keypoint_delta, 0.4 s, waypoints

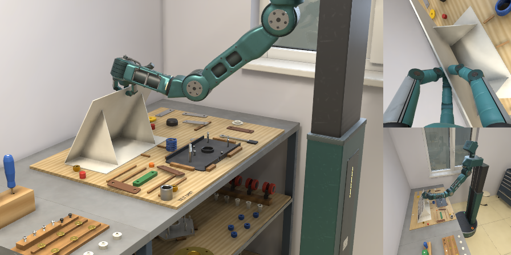R -245 586 2128, -12 75 65, -19 62 -76, 0, tips 0 -7 149, 9 5 152, -5 3 152. Base. Camera 1629, 0 33 95, 100 0 0

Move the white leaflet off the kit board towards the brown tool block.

R501497500504481524492520477t500519486i467481470m533481468 B500500500
